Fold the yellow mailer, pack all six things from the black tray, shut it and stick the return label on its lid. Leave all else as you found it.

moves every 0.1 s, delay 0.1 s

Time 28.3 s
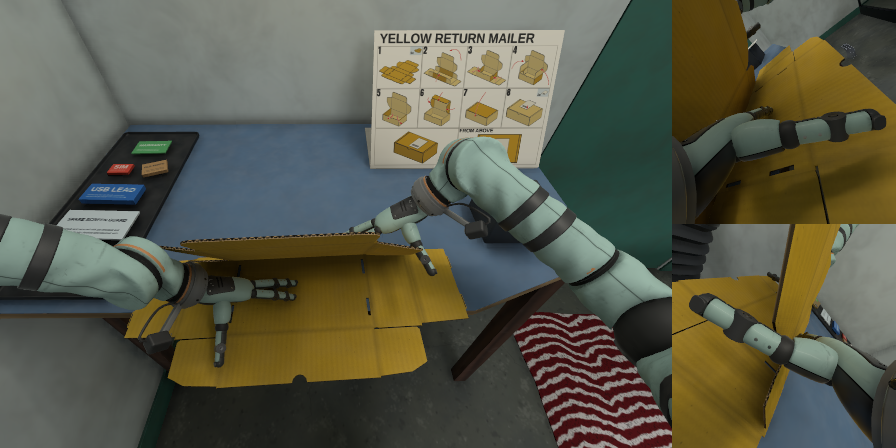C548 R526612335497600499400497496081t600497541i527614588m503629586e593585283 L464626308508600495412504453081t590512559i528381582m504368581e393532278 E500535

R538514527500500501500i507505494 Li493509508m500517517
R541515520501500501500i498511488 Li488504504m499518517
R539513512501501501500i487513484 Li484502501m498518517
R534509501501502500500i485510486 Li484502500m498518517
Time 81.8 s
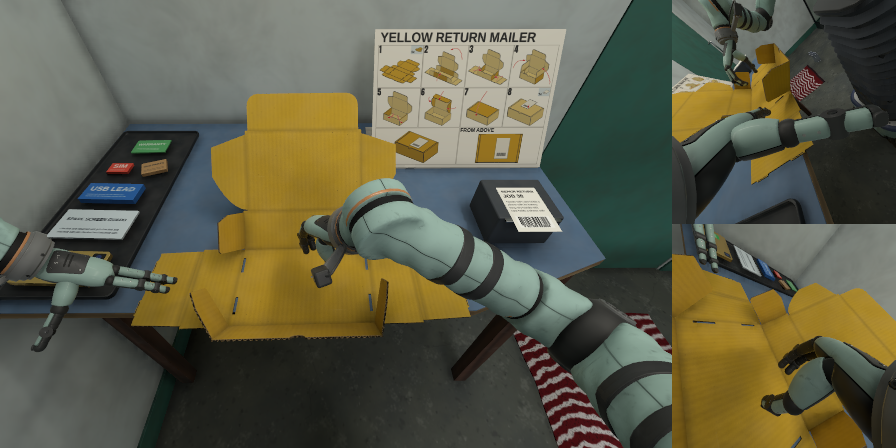C548 R493609323494600499442497581042t512512604i518566605m503567605e576593284 L415612307500600499403500476081t592513555i522379581m504372587e369556237 E500535

R498521500502498496500
R499517499501499497500
R501513499
R501511499501500500500 Lm500497496
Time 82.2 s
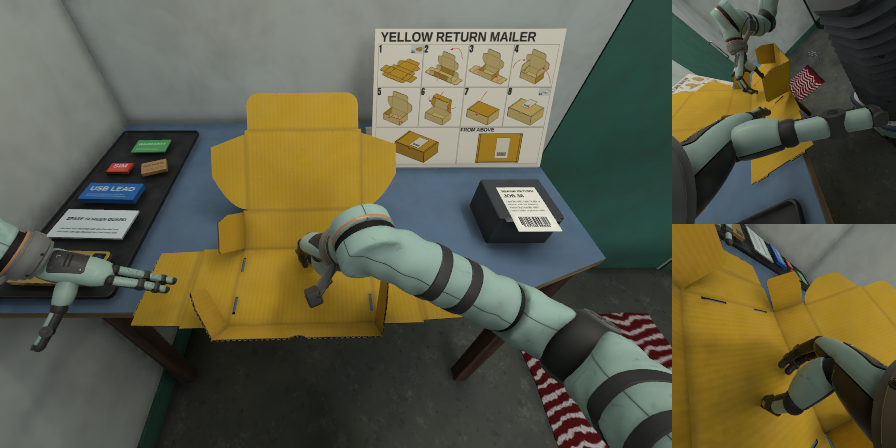C548 R492618324499600501441499580042t512512604i518566605m503567605e575596282 L415612307500600499403500476081t592513555i522379581m504373588e369556237 E500535

R501509499
R501509499
hold
hold
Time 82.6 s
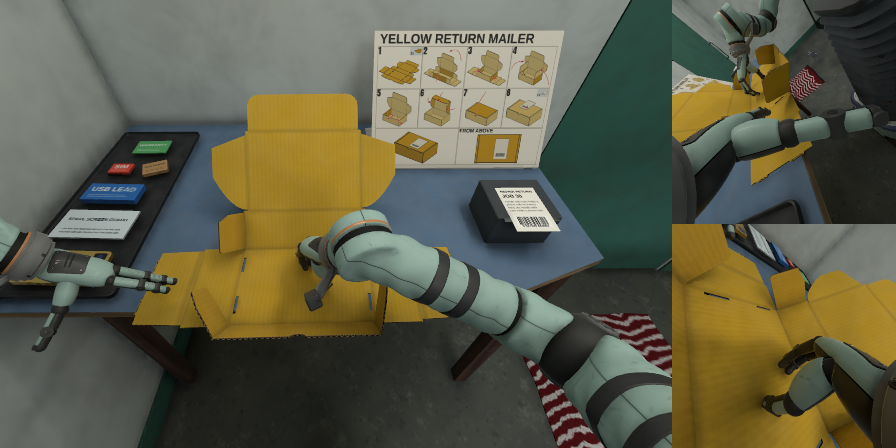C547 R492619325499600501440499580041t511512604i518566605m503567605e574596283 L415613308500600499403500476081t592513555i522379581m504372588e369557238 E500535

Rt502500501
Rt502500501
R501508499499500499500 L503499497500501500500
R501509499496500497500t503500502m501500501 L506500492500503499500
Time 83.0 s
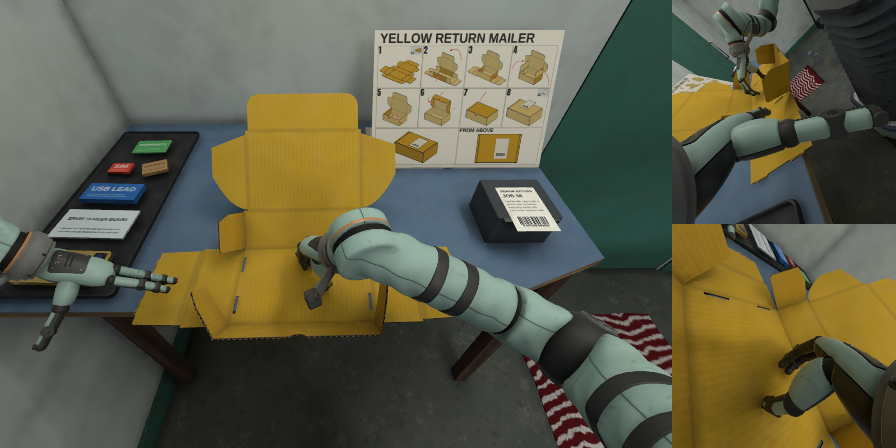C548 R492619324500600500440501580042t512512604i518566605m503566604e574596284 L415613308500600499403500477081t592513555i522379581m504372588e368557238 E500535

R501509497496500497500t503500501i500501501 L508501489501504499500
R501509494497501498500 L509501488501504499500
R501509492t499500499 L508500488500504498500
R500510491 L508500488500504498500
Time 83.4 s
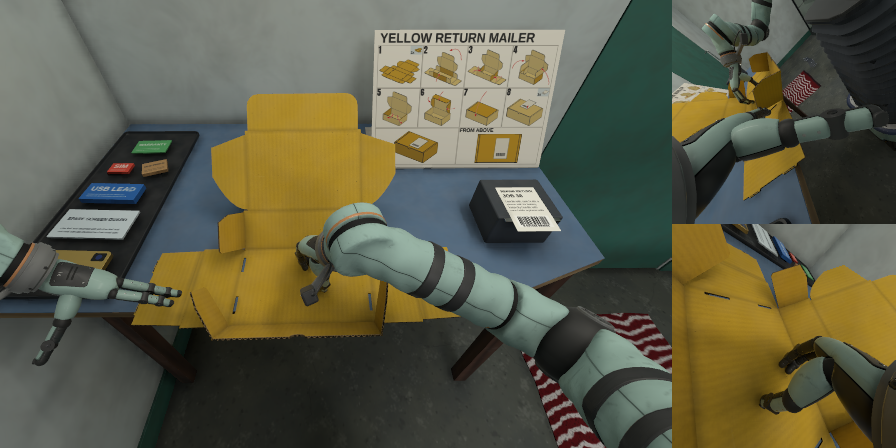C548 R492618323502600498441503581044t514512605i517569605m503568605e573595284 L418614302502600500402502483081t592513555i522379581m504372587e368556235 E500535

R499510491 L508501487500504499500
R499510491i502497501m501498501 L508501487500504499500
R499510492i502495501m501497501 L508501487500504498500
Ri503494501 L507501487500504498500
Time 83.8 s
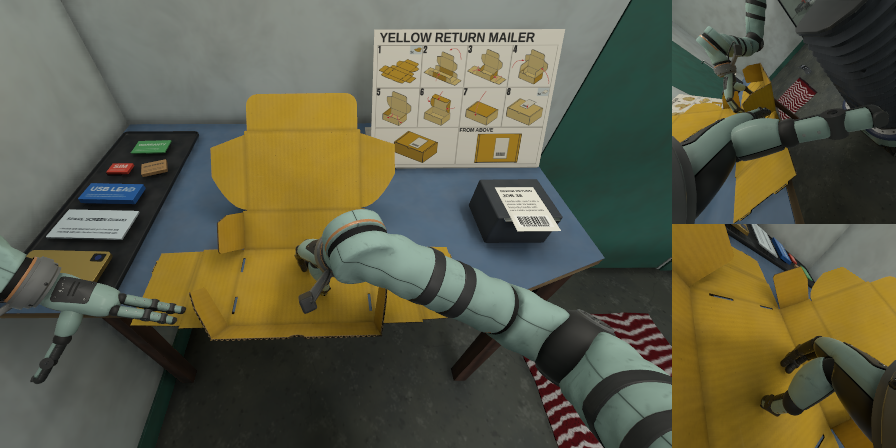C548 R492618322501600499442502581046t513512604i515572605m503569605e573596283 L422615297504600501401504489081t592513555i522379581m504372587e367555233 E500535

R499510494496499498500i504492500m501496501 L505501491
Ri504491500m501496501
Ri503490500m501495501 L501499499
Ri503490500
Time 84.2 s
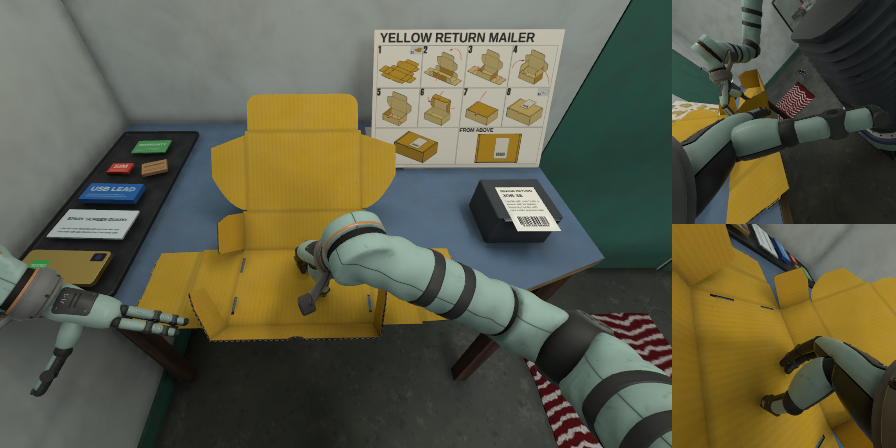C548 R492618321501600499442502581044t513512604i517570606m504567605e573596283 L423615295505600501401505491081t592513555i522379581m504372587e367555232 E500535

Ri503490500 L501498500
R501510496 L506496506
R501510497498499499500i502490499 L514493515
R501510498 L521491518500501500500
R501510499498499499500i501491499 L527491515
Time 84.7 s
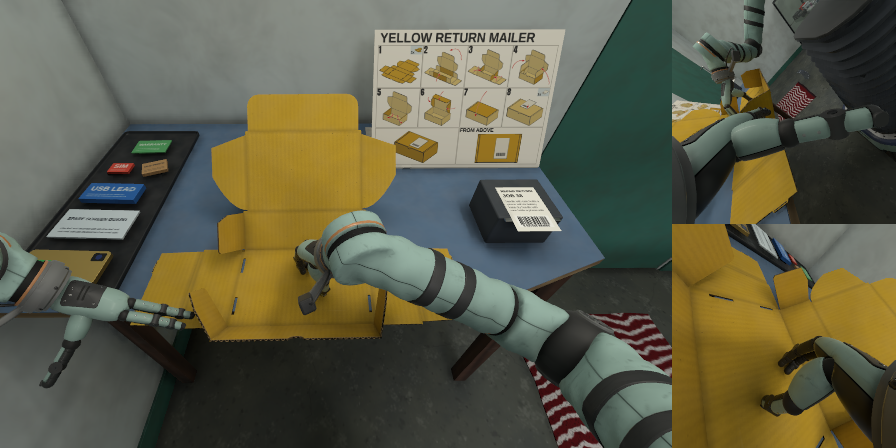C548 R492618322501600500442500581042t513512604i519567605m504566605e573596283 L427614299505600500401505491081t592513555i522379581m504372587e369560238 E500535

L530494509501503500500
Rt500501500i500493500m500500501 L531498504501506500500m500497496
Rm500501501 L530503500500507500500m500494491
Ri499494500 L528508495500508500500
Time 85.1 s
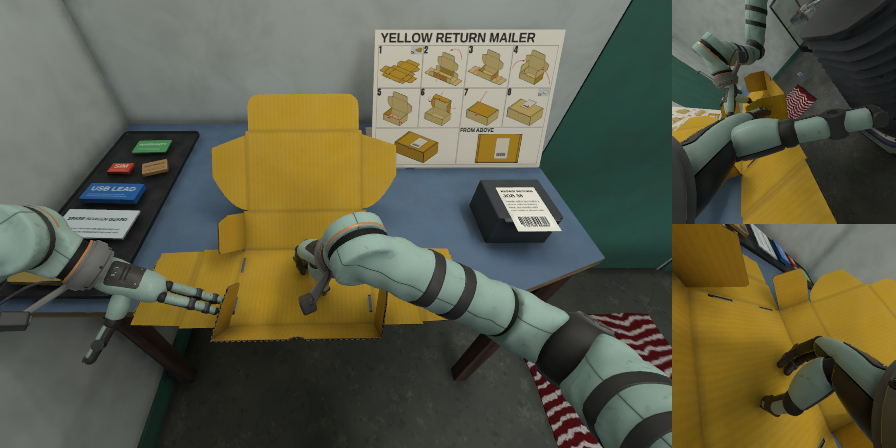C548 R491619322500600500442500581040t513511604i519565605m504564605e573596283 L440613302505600500400505498081t592513555i522379581m504372587e373567248 E500535

Ri499495500m500502501 L524513490500509500500m500494491
Rm500503501 L519518488500510500500m500498498
Rt500501500i499495500 L508509492500504499500i501500500m500501501
Ri499496500 L493492499500495500500m500503503
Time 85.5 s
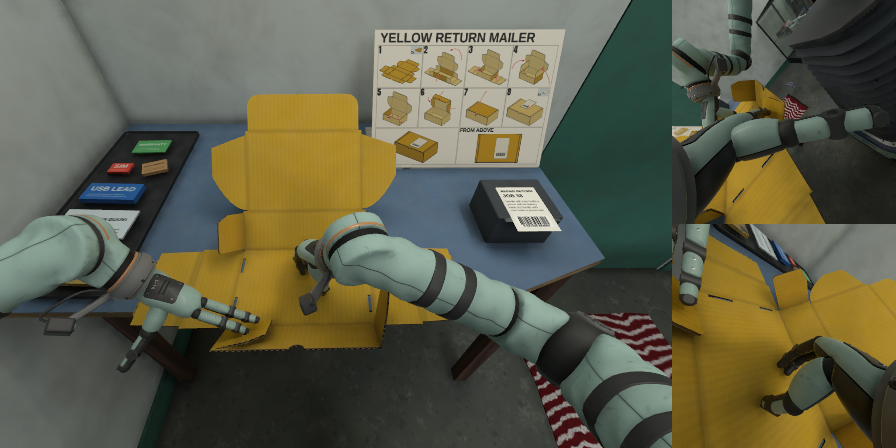C548 R491619322500600500441500581040t513512604i519565605m504564605e573596283 L449619299505600499401505510081t592513555i522379581m504368581e375573251 E500535

Rm500504502 L483483504500491500500i502501500m500503503
Ri498496500 L479482505500490500500i502501501m500502502
L475486504500492500500
Rt500501501i498496500m500505502 L470491502500494500500
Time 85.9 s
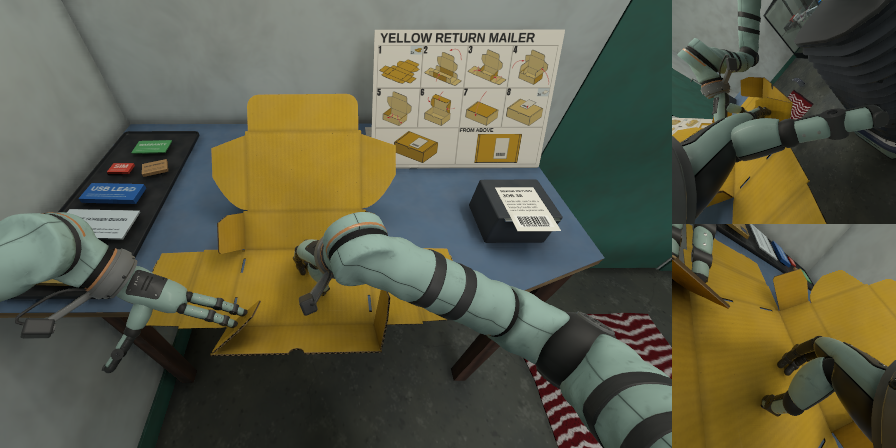C548 R491619322500600500441500581040t512512604i518565605m503565605e573596283 L441613300506600500400506497081t592513555i524380581m504371585e371564244 E500535

L467496506i499500500
Ri498497500 L465500514500499501500
Rm501505501 L470502525
L479504534
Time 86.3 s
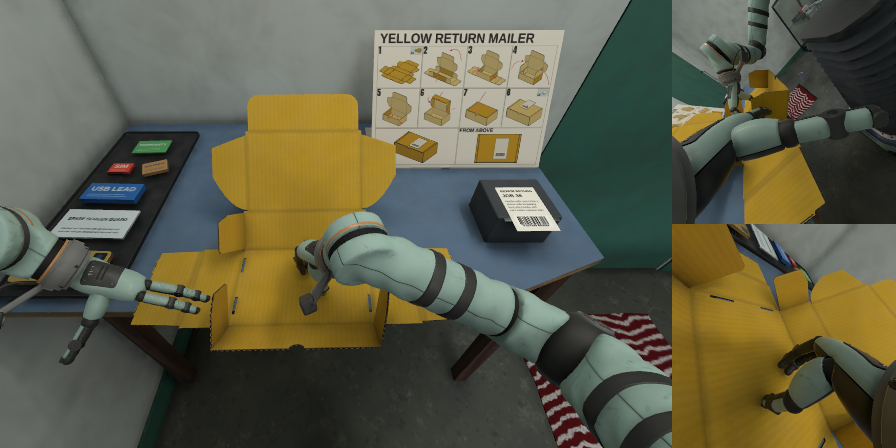C548 R491619322500600500441501581040t512513605i518566605m503566605e573596283 L426612305506600501400506493081t592513555i523380582m504371585e370562242 E500535

Rt501499500 L490504542
Ri499497500 L499505547500499501500
Rt501499499m501505501 L503505550501498501500
Ri499498500 L504504550501498501500
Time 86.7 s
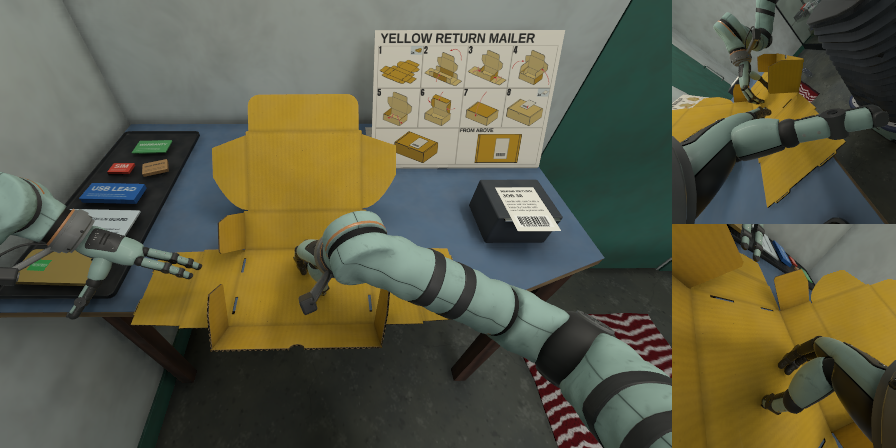C548 R491619322500600499441501581040t512513605i517565605m503566605e573596283 L422614323506600500400506492081t592513555i523380582m504371585e378570258 E500535

L503503536
R502509499m501506502 L503501516
Ri499499500
hold
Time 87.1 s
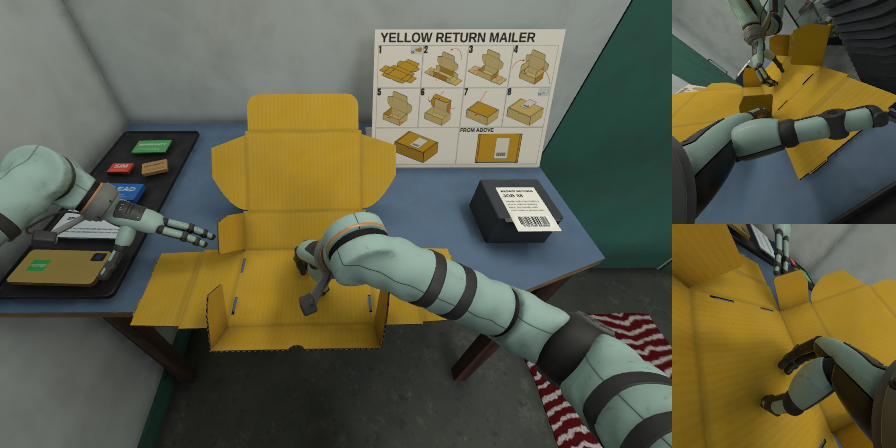C548 R491619322500600500441500581041t513512604i517565605m504566605e573596283 L422616335506600500401506491081t592513555i523380582m504371585e383572265 E500535

hold
hold
Rm500506502
Ri500499501 L501500501
Rt500499501i500500501 L500500502
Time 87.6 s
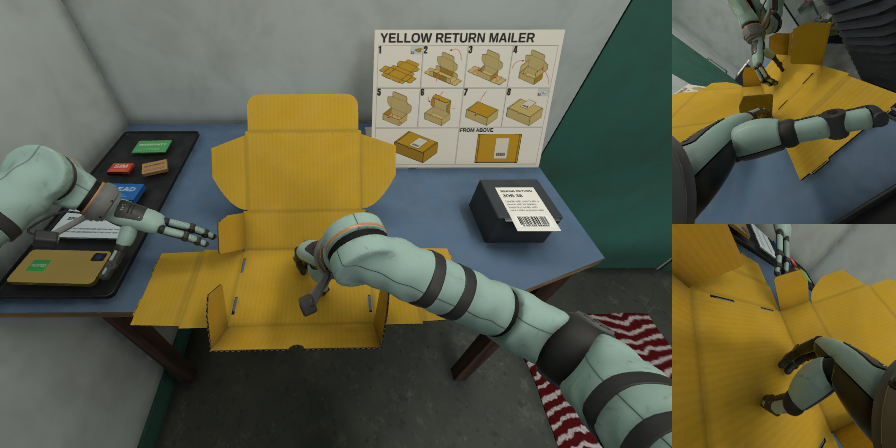C548 R491619322500600500441500581041t513512604i517566605m504566605e573596283 L423616336505600501401506491081t592513555i523380582m504371585e384572265 E500535

hold
Rm500506502 L501499500
hold
L503498499
Rt500500499 L513493494500499500500
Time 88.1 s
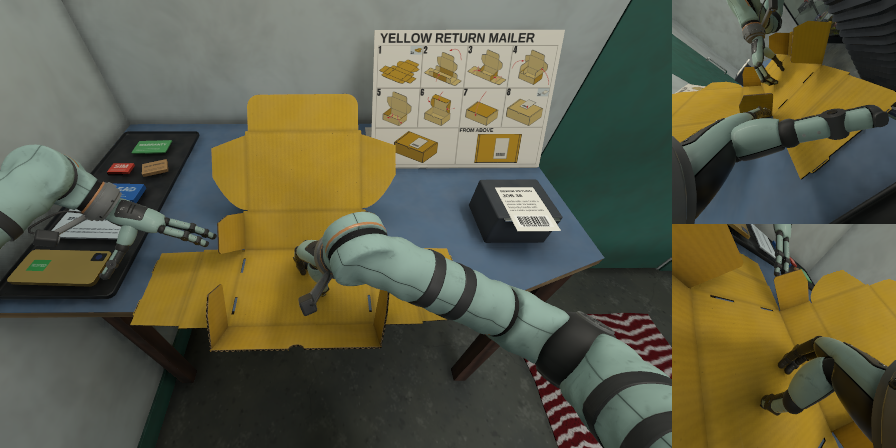C548 R491619322500600500441500581042t513512605i518566605m504567605e573596283 L422616336505600501401505491081t592513555i523380582m504371585e384572266 E500535

L523489489
Ri500501500 L528490489500498500500
L530494492500497500500
L531498496500496500500
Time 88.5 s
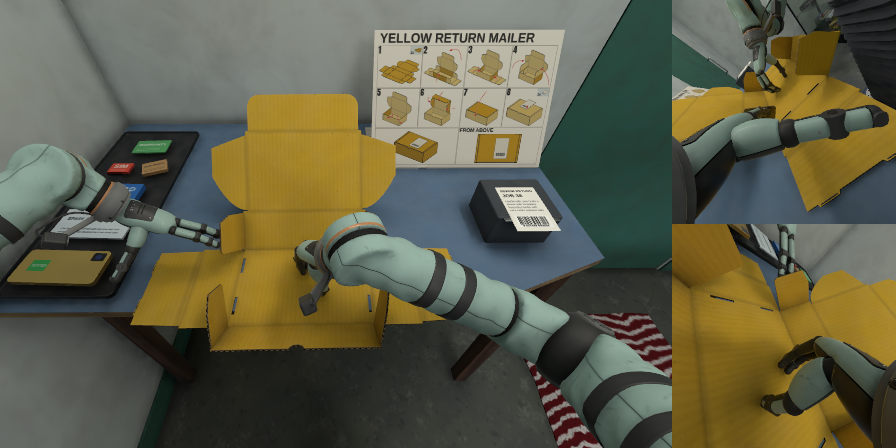C548 R491619322500600500441500581042t513512604i518566605m504567605e573596283 L432612332505600501401505488081t592513555i523380582m503372586e382572264 E500535

L532503500499494499500m501499500
Rm499506502 L530508504500492499500
L527513507500491500500m501499499
Ri500501501 L521517510500491500500m500500499e510509508
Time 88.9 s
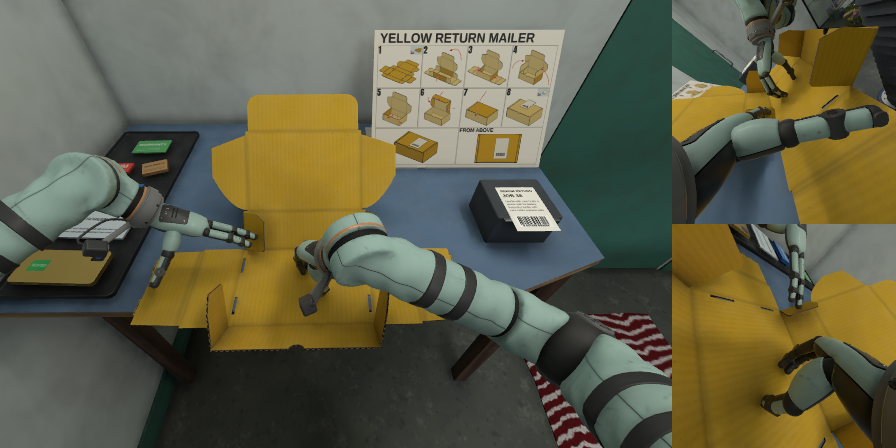C548 R491619322500600500441500581042t513512604i518566605m504567605e573596283 L446615332505600501403505478081t592513555i523380582m504371585e386575267 E500535

L513515510500493500500m499499498
L498500503501501500500m498494491
Ri500502500 L484485496501508500500m496494491
Rm499506502 L477481494500510500500m496494491
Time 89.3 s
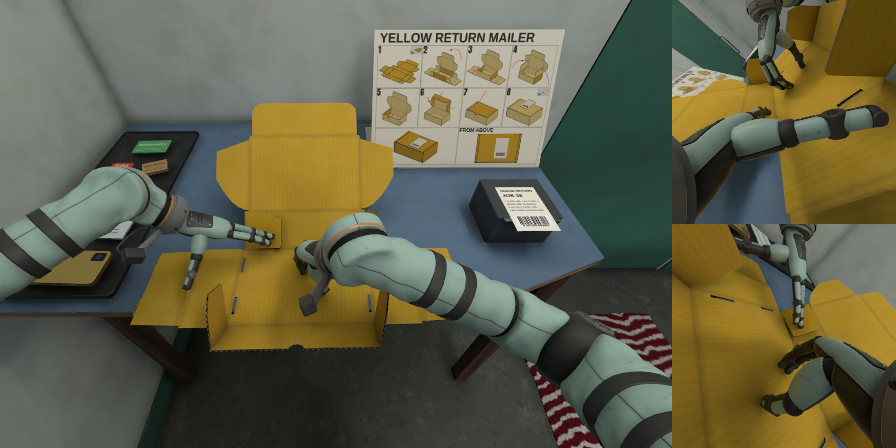C548 R491619322500600500441500581042t513512604i517566605m504567605e573596283 L448618335505600502403505475081t592513555i523380582m504370584e386575268 E500535

L474484495499510500500m497494491
L471489496499508500500m500497495
L469491496500505501500m502502502
L470486491499504505500m503506508
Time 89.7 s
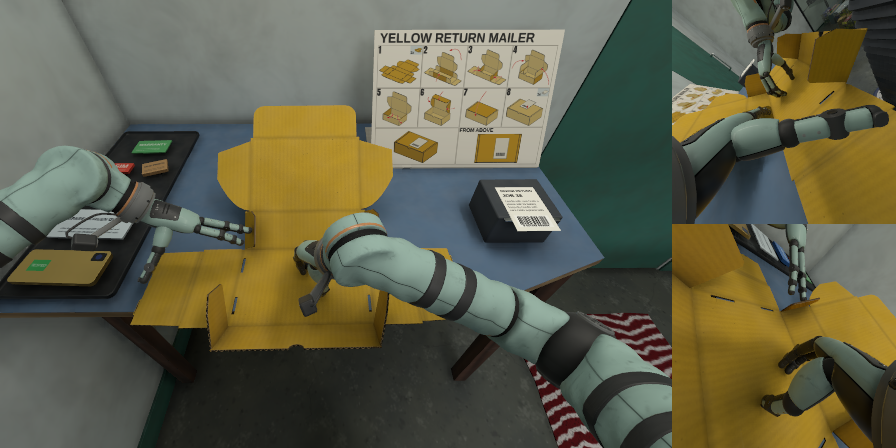C548 R491619322500600500441500581042t513512604i517566605m503567605e573596283 L436612332505600501401506487081t592513555i523380582m501365577e382570264 E500535

Ri501502501 L475478485498505508500
Rm500506503 L488472483497505511500m501503504
L502469483495505514500
L517467485493504515500
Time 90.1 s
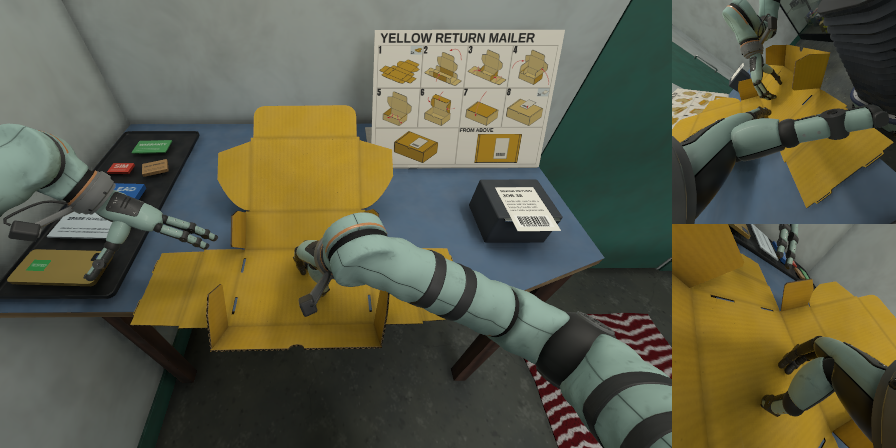C548 R491619322500600500441500581042t513512604i518566605m504567605e574596283 L427602326492600499400492494081t592513555i523380582m504371585e379560263 E500535

L524470489493503514500
L516482495495502509500
Ri500503500
Rm499505502 L501499500
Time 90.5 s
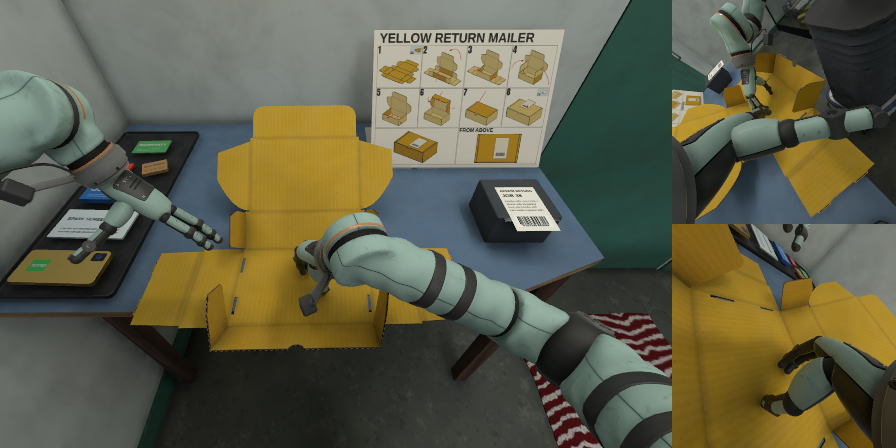C548 R491619322500600500441500581042t513512604i518566606m504567605e573596283 L433592321475597491403475500081t592513555i523380582m504371585e382553269 E500535

hold
hold
R502509497m499506503
R501509494
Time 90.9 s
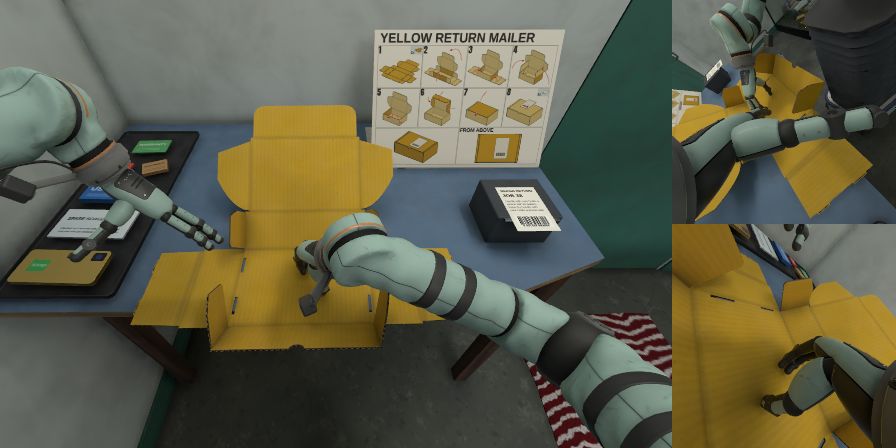C548 R491619322500600500441500581042t513512604i518566605m504567605e573596283 L434592321476597491403476500081t592513555i523380582m504371585e382553269 E500535

R501509493
R501509492m500503502
R500509491m500501502 L500499499
R500507491496499499500i501499500m501498502
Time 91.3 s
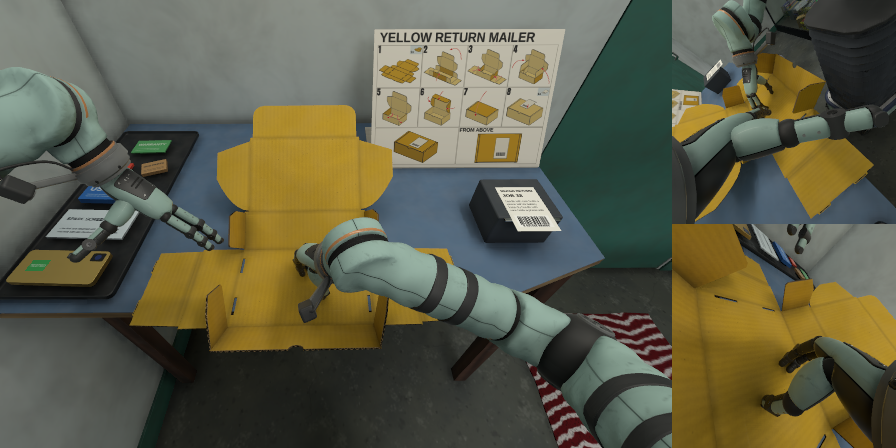C548 R492618319500600501442500581047t513512604i518570605m501573605e574597282 L434592321476597491403476500081t592513555i523380582m504371585e382553268 E500535

R499500494i501497500m502495502
R499493497i500497500m503492502
R501486499496501501500m503491501
R505478501495504504500m502495499
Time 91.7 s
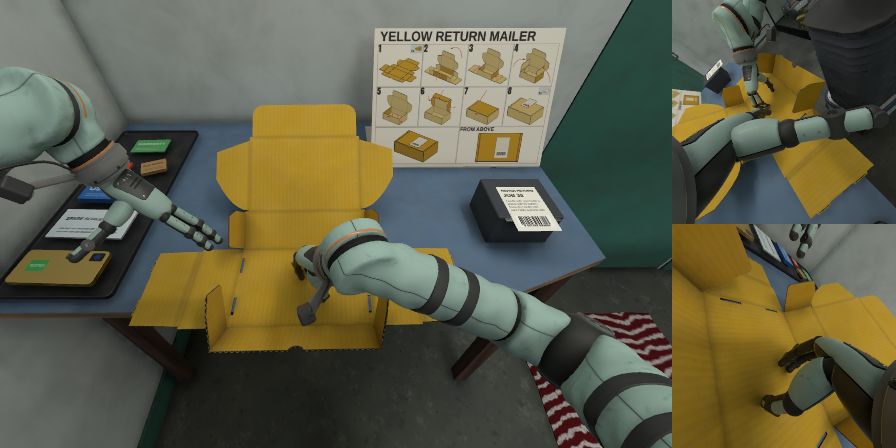C548 R491616317501600498441502581044t513512604i518567606m502569607e574595282 L434592320476597491403476500081t592513555i523380582m504371585e382553267 E500535

R509474502494506507500m501498498
R511473503494508509500m500500498
R510474504494508509500
R509476504494507508500
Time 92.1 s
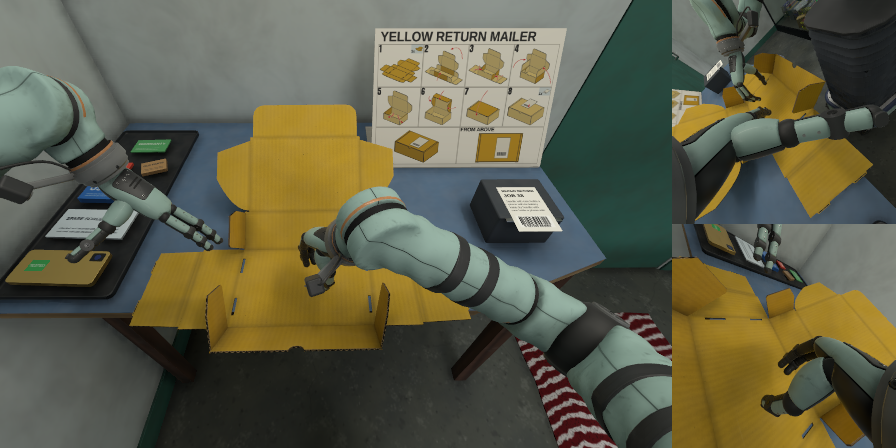C548 R494606319489599490450503586042t513512604i518567606m504566605e577592284 L434592320476597491403476500081t592513555i523380582m504371585e382553267 E500535

R509480504495507508500
R508483504495507508500
R508485505494508509500
R508486506494509510500
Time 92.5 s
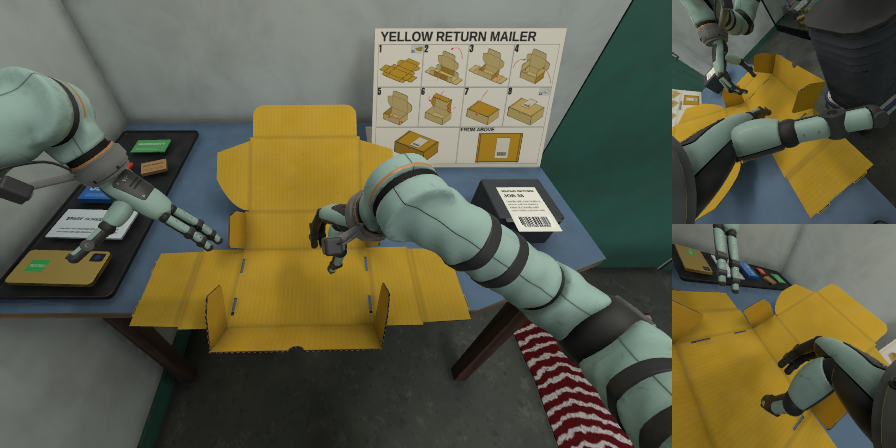C548 R497597321475595484459505591042t513512604i518567606m503566605e581589285 L434592320476597491403476500081t592513555i523380582m504371585e382553267 E500535

R509488507494509510500
R509488509493510511500e504505495
R508489509492510512500
R508491508493510511500
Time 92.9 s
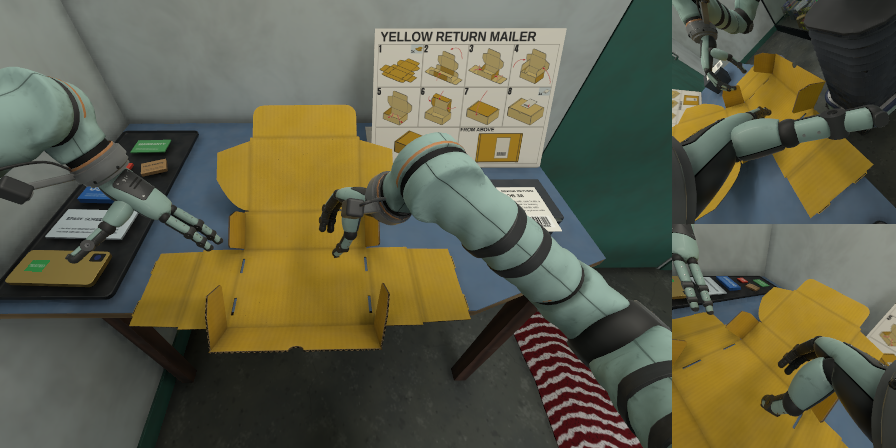C548 R500592325457588479472509595042t513512604i518567606m503566605e583591283 L433592320476597491403476500081t592513555i523380582m504371585e382553267 E500535

R508491507494510510500
R507492507494509510500 L502499499
R507494507494508510500 L505499498500500501500
R507494507494509510500 L512501497500500502500
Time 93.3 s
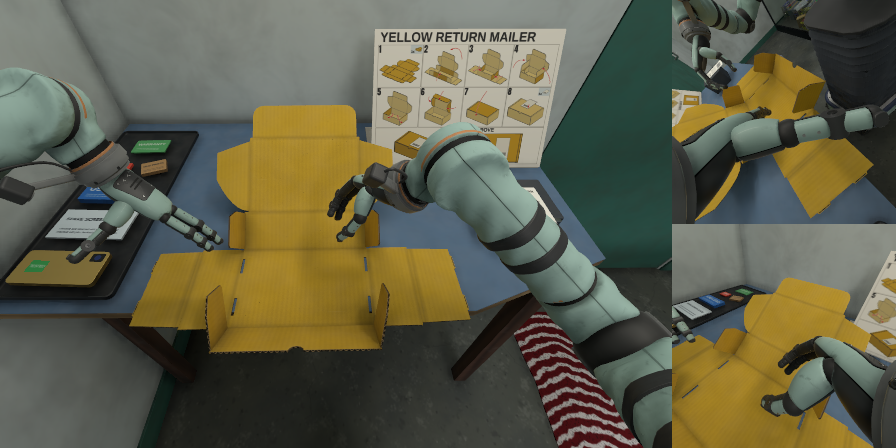C548 R503588329441577478484516597042t513512604i518567606m503566605e585592281 L434592320476597491403475500081t592513555i523380582m504371585e382553268 E500535

R506494507494509510500 L526504495499501505500
R506495507494509510500 L537506493498501508500
R506495507494509510500 L541506492499501509500
R506496506494508509500 L541508492499501508500
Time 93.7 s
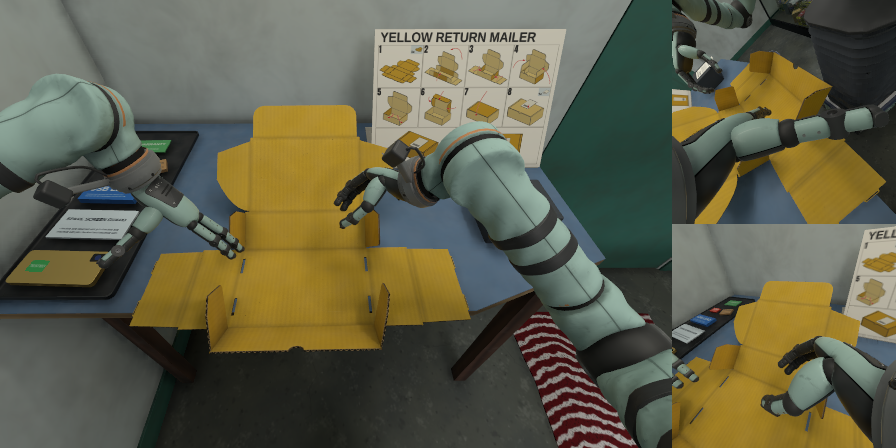C548 R505586332427565480494524597042t513512604i518567606m503566605e586595279 L446595318467594489406466501081t592513555i523380582m504371585e389554276 E500535

R505497506494508509500e496509494 L539512494499501506500
R504497506494509510500 L535517496499500505500
R504497506494509510500 L531523497
R504498506494509510500 L528525498
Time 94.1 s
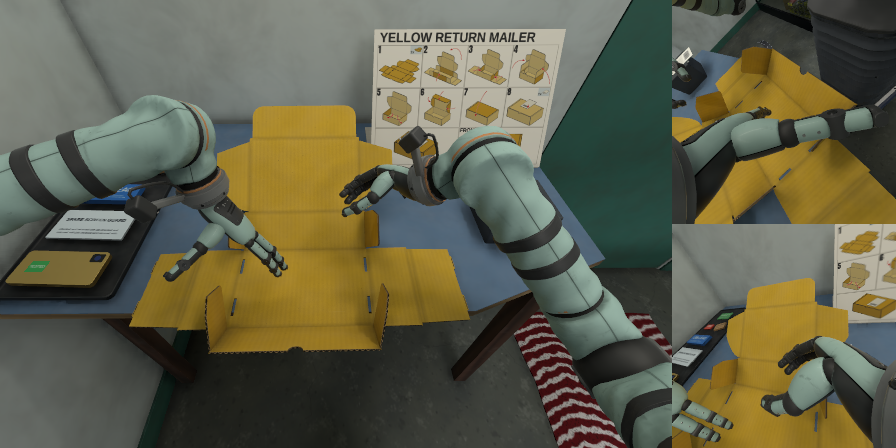C548 R506585336416552484502533594042t513512604i518567606m503566605e585598276 L462602317457590487410457503081t592513555i523380582m504371585e401558285 E500535

R504498506493510511500 L521522499
R504499507493510512500 L513517499
R504500508493511512500 L507514499
R503502508492511512500 L503512499
